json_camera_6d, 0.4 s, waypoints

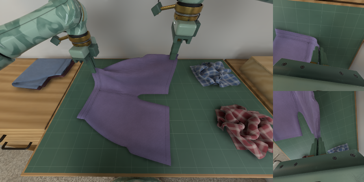R 137 -134 383, -1 62 78, 15 -77 61, 3. L -190 -96 453, 1 62 78, 16 -77 61, 4. Base. Head 0 52. Camera 1190, 0 -62 -78
{"right": {"position": [0.137, -0.134, 0.383], "rotation": [-0.988, -0.126, 0.090, 0.155, -0.775, 0.613], "gripper": 0.003}, "left": {"position": [-0.190, -0.096, 0.453], "rotation": [-0.988, -0.118, 0.102, 0.156, -0.775, 0.612], "gripper": 0.004}, "base": [0.000, 0.000, 0.000], "head": [0.002, 0.901]}

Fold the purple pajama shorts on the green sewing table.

{"right": {"position": [0.137, -0.134, 0.384], "rotation": [-0.988, -0.125, 0.090, 0.154, -0.774, 0.614], "gripper": 0.000}, "left": {"position": [-0.191, -0.096, 0.455], "rotation": [-0.988, -0.119, 0.102, 0.156, -0.774, 0.613], "gripper": 0.001}, "base": [-0.011, 0.000, 0.000], "head": [0.002, 0.902]}
